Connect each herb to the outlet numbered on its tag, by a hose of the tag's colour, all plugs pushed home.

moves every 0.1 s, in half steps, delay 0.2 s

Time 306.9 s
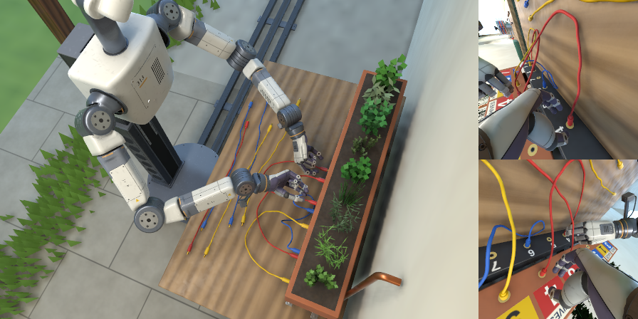C565 R521815355586516452533554577027t515526624i524567625m506568625r490540566l479539560e395793336 L539842397581552473544476587035t515477624i523428625m506427625r490460566l479461560e470798498

L497502503507504477500t500499500i500502500m500502500r499500500l501500500
L497502503507504477500t501490498i500507499m500508499r500500498l501500499
L497504503509504475500t499503501i500500501m500501500r500500501l500500501
L499502501509504475500t500493499i500503499m500503499r500500499l500500499
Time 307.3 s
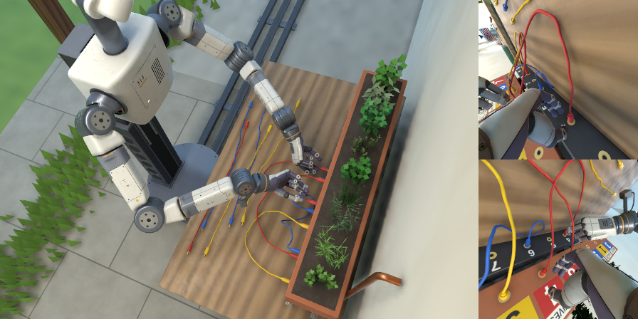C565 R521815355586516452533554577027t515526624i524567625m506568625r490540566l479539560e395793336 L539841397588538473541464584024t515471623i523433625m506432625r490460565l479461559e466801499

L499502501510506477500t499505501i500497500m500498501r500500501l500500501
L499502501509506478500
L497506503509504478500
L499512501505502483500
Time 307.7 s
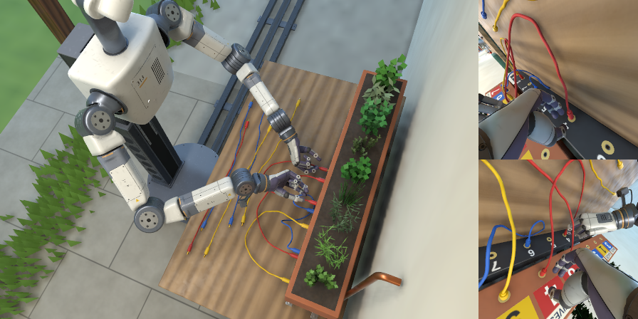C565 R521815355586516452533554577027t515526624i524567625m506568625r490540566l479539560e395793336 L539841398593524472537452579021t515470624i523434625m506434625r490460565l479461559e464803499

L503516500
L504522498
L504522498501500499500
L504524498
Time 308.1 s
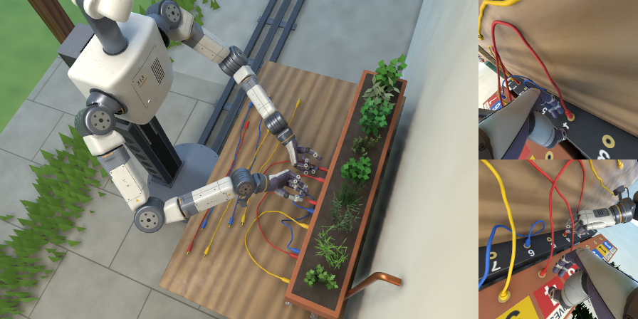C565 R521815355586516452533554577027t515526624i524567625m506568625r490540566l479539560e395793336 L539843398594516471533446577026t515473624i523432625m506433625r490460566l479461560e461805498

L506524500t500496501i501503501m500505500
L504516498
L503508497t500495500i500504500m500505500
Lt500494500i500506500m500505500
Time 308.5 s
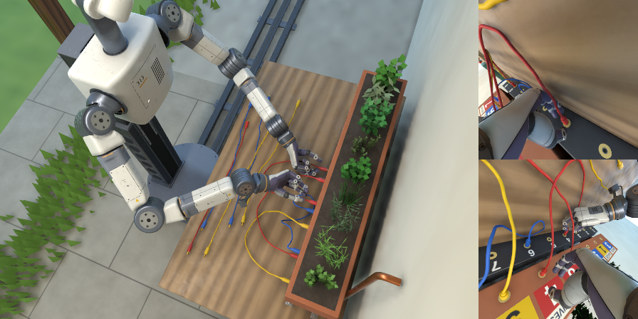C565 R521815355586516452533554577027t515526624i524567625m506568625r490540566l479539560e395793336 L540848398594516471533445577025t515473624i524433625m506434625r490460566l479461560e460806496

Lt500494500i500506500m500505500
Lt500495500i500506500m500505500
Lt500494500i500506500
Lt500494500i500506500m500500499
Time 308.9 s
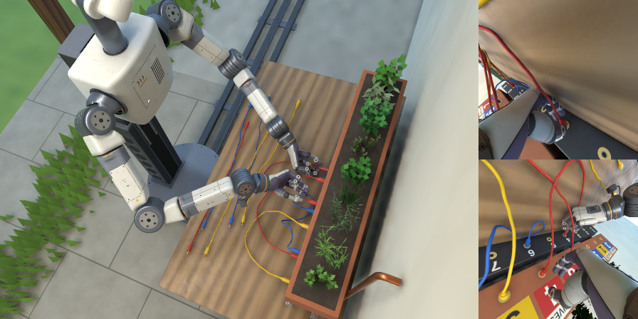C565 R521815355586516452533554577027t515526624i524567625m506568625r490540566l479539560e395793336 L540849397594516471533445577009t515465625i524441626m506441626r490460566l479461560e460806495

Lt500494499i500506499
L500496500t501495498i499503499m500504499
L500494497t502486494i498507497m500511497r500500498l500500498
L504494496t503477490i497511495m499515494r500500497l501500497
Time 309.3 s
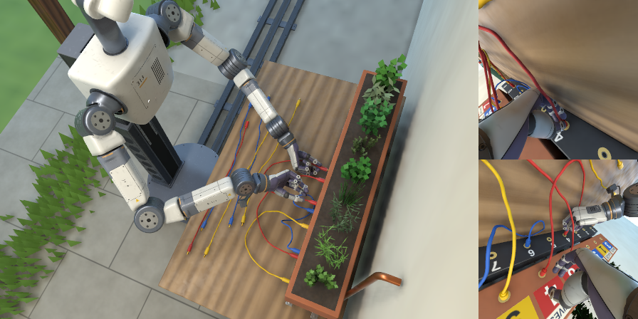C565 R521815355586516452533554577027t515526624i524567625m506568625r490540566l479539560e395793336 L540849397594516471533445577001t515460625i524447626m506441625r490460566l479461560e460806495

L510496495t503475489i497511495m499516493
L514498496t503479491i497509496m499514493r500500497l501499497
L518498498t503478490i497508496m499516492r500500497
Lt504476488i497509496m498518491l500500498
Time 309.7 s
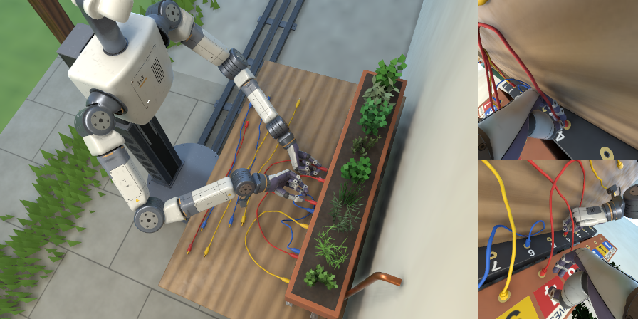C565 R521815355586516452533554577027t515526624i524567625m506568625r490540566l479539560e395793336 L540848396594516471533445577000t514457623i523451624m507441627r490460563l479461557e461805494

Lt505475488r500500497l500500498
Ll500500498
Lr500499497l500499498
hold
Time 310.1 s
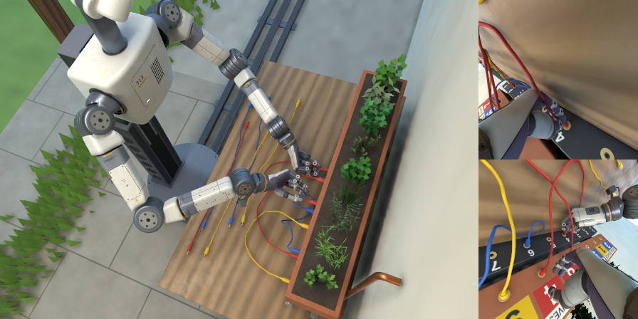C565 R520815356586516452533554577027t515526624i524567625m506568625r490540566l479539560e395793336 L540849396594517471534445577000t513456623i522451624m507440627r490460560l479460554e462805494

hold
L518496500r500499499l500499498
L520494502
hold
L521494503r499499499
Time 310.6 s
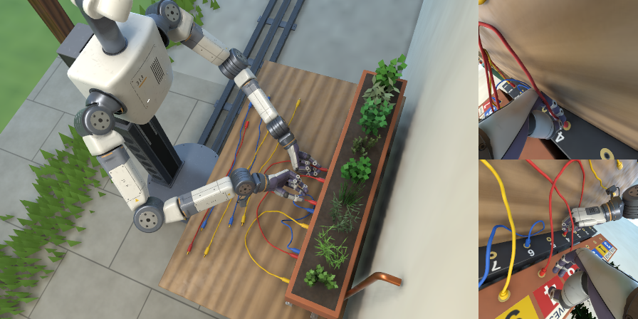C565 R520815356586516452533554577027t515526624i524567625m506568625r490540566l479539560e395793336 L540849396594517471534445577000t513456623i522451624m507440627r490459557l478459551e462805495

hold
hold
hold
L520498505
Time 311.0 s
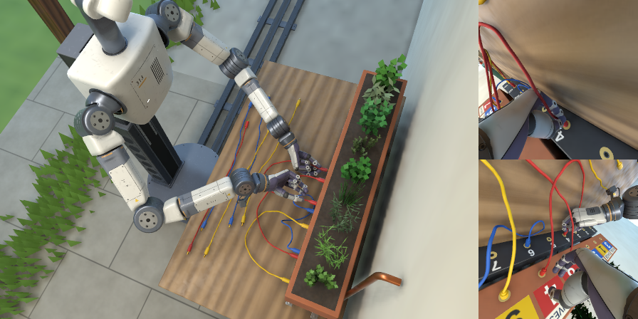C565 R520815355586516452533554577027t515526624i524567625m506568625r490540566l479539560e395793336 L541848397594517470534445577000t513455623i522454623m507439627r490458556l478459551e462804495

hold
L520498507
hold
L522500509
hold
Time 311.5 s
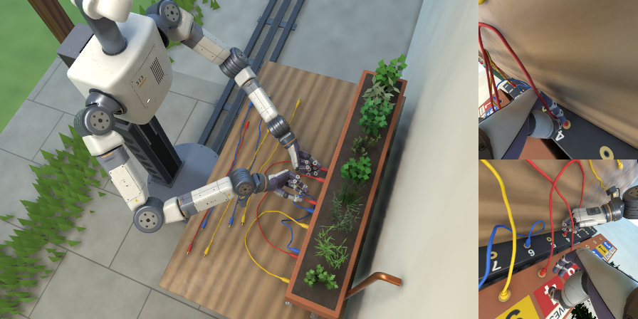C565 R520815355586516452533554577027t515526624i524567625m506568625r490540566l479539560e395793336 L541848397594516470534445577000t512455623i522454623m507438627r490458556l478458551e463804495

hold
hold
L523498507
L526498507
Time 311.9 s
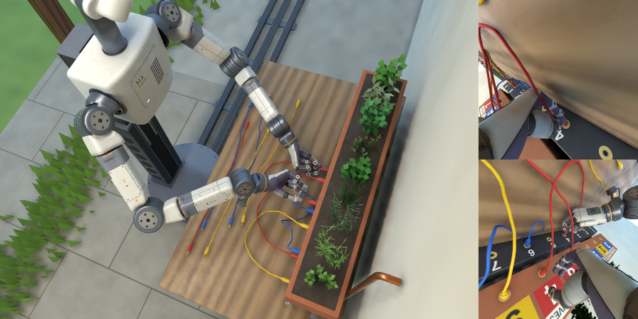C565 R520815355586516452533554577027t515526624i524567625m506568625r490540566l479539560e395793336 L541848397594516470534446577000t512455623i522454623m507438627r490458556l478458551e463804496

L529498507
L530500505
L531498504
L533498502
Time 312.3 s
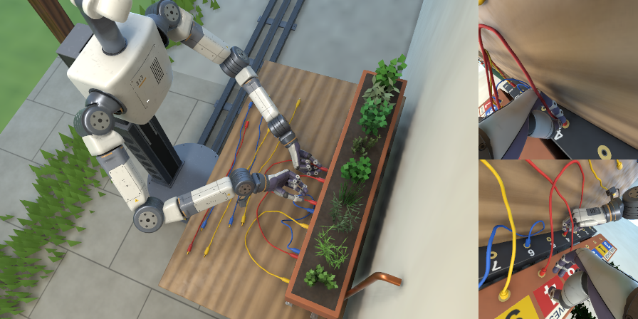C565 R520815356586516452533554577027t515526624i524567625m506568625r490540566l479539560e395793336 L541848397594517470534446576000t511454623i522454623m507438627r490458556l478458551e463804496

hold
L533496502
hold
hold
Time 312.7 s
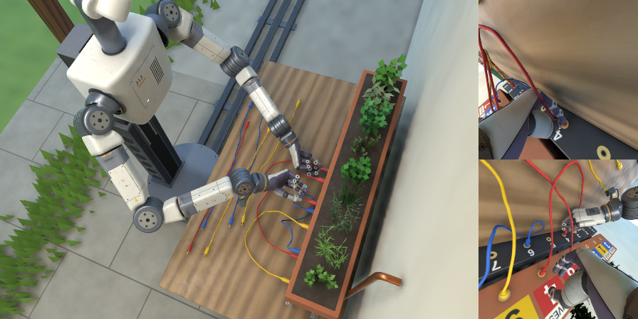C565 R520814356586516452533554577027t515526624i524567625m506568625r490540566l479539560e395793336 L541849397594517469535445576000t511454622i521454623m508438627r490458556l478458551e464803495

L534496504
L536494502
L538494502
L533498502
L534496504
L536496502
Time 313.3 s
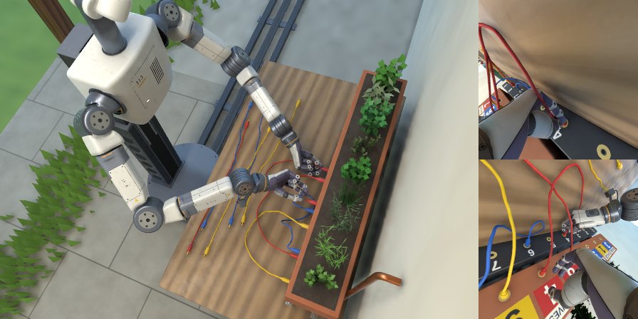C565 R520815356586516452533554577027t515526624i524567625m506568625r490540566l479539560e395793336 L543848397594517469535445576000t511454622i521454623m508437627r490458556l478458551e465803495

hold
hold
L526498501
L516498501t507478489r500499500
L510500501t506487494i500500499m498515493r500500502l500501501
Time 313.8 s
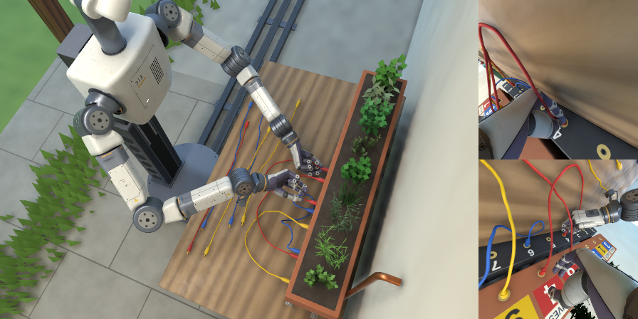C565 R520814356586516452533554577027t515526624i524567625m506568625r490540566l479539560e395793336 L543848397594517469535445576000t511454622i521454623m508437627r490458556l478458551e465803495

L506500500t505505500i502488502m499504497r500501504l501501503
Lt504518502i502480503m499496498r500501506l501502507
Lt504520502i503479503m499495498r500501504l501501505
Li501482502m499495500
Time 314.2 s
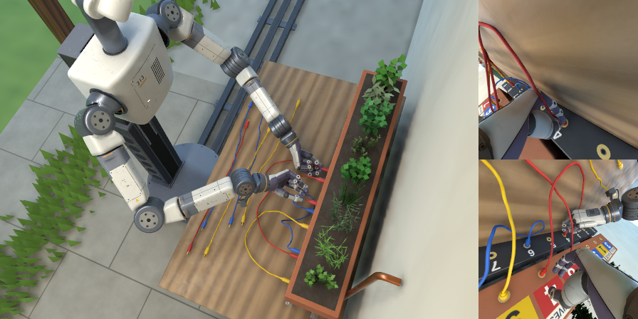C565 R521815356586516452533554577027t515526624i524567625m506568625r490540566l479539560e395793336 L542848397594516470534445577000t512455622i522453622m507437627r490458558l478459552e463804495

Lt500506500i500495500m499496500r500500502l500500502
Lt500501500m500499500r500500502
L497498500i500503500m500501500r500500502l500500502
L486488501r500500502
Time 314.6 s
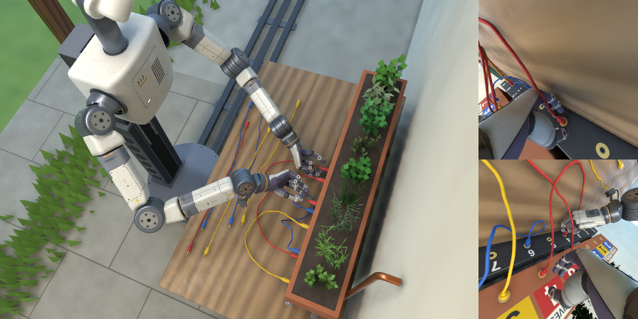C565 R521815355586516452533554577027t515526624i524567625m506568625r490540566l479539560e395793336 L543848397594516471533445577029t515474624i524430625m506432625r490459563l479461557e463804494

L476476503
L472466504r500501501
L478460504r500501501e488508519
L486474504
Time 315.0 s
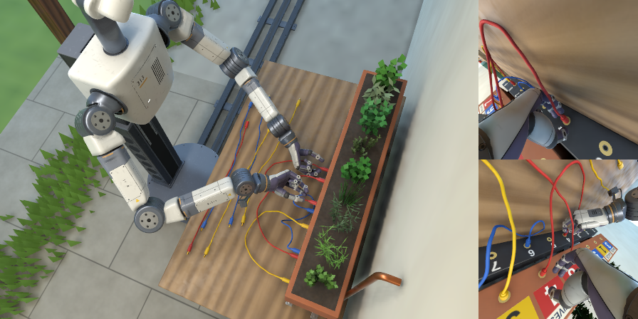C565 R521815355586516452533554577027t515526624i524567625m506568625r490540566l479539560e395793336 L541846397594516471533445577027t515474624i524433625m506433625r490459565l478461559e462805496

L494490500
hold
hold
hold
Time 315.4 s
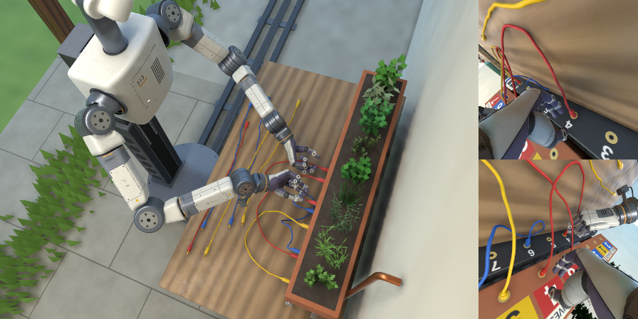C565 R521815355586516452533554577027t515526624i524567625m506568625r490540566l479539560e395793336 L537840398594516471533445577027t515474624i524433625m506433625r490460566l478461559e460806499

hold
Lt500501500i500498500
Lt500509502i499489502m500507496
Lt499522502i496475502m499519478
Lt500532500i493468499m500521462
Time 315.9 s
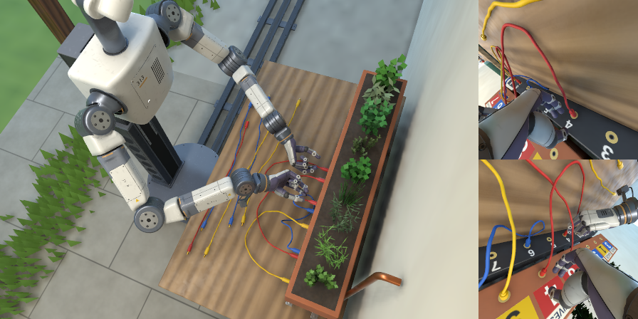C565 R521815355586516452533554577027t515526624i524567625m506568625r490540566l479539560e395793336 L537840398594516471533445577028t515475624i524432626m506433625r490460566l478461559e460806499

Lt500529497i493474496m501513460
Li495486496m501505473
Lm500501489
Lm500501495
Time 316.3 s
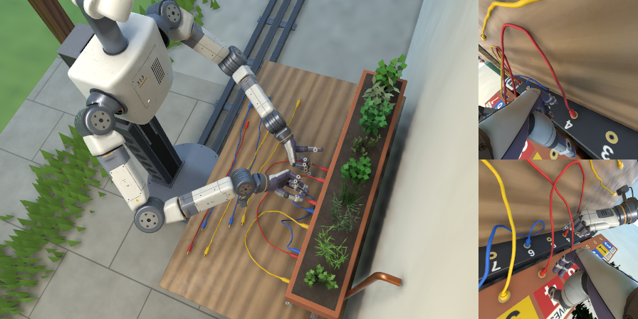C565 R521815355586516452533554577027t515526624i524567625m506568625r490540566l479539560e395793336 L537840398594516471533445577067t515508624i517397625m506455583r490460566l478461559e460806499

hold
Rt500499501i500502501m500499500
Rt500491502i499511502m499492496
Rt499478502i496525502m499479477
Rt500468500i495532499m499478461
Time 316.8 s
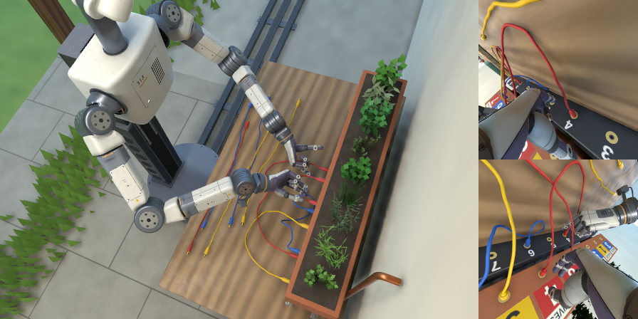C565 R521815355586516452533554577028t515525624i524569626m506567625r490540566l479539560e395793336 L537840398594516471533445577072t515512623i515394624m506457575r490460566l478461559e460806499

Rt500471497i494526496m502487459
Ri495513496m501497478
Ri496505498m500498491
Rm500500495
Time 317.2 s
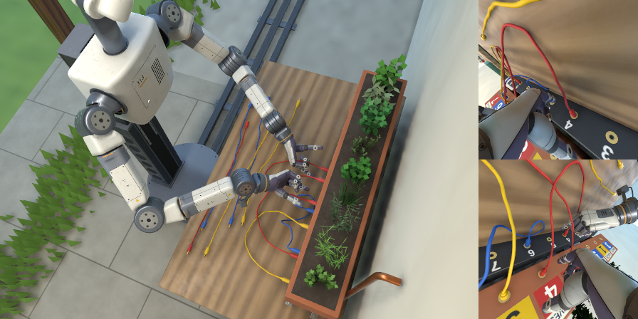C565 R521815355586516452533554577066t515492624i518602625m506543581r490540566l479539560e395793336 L537840398594516471533445577072t515512623i515394624m506457575r490460566l478461559e460806499

hold
R497500500499502501500t500511501i500488501 L500500503501498501500t500484502i500511502
R492500500497508503500i500489501 L498500509506494503500t500483501
R485500502497516506500t500513500i500488499 L495500517513486504500t500486498i500513501
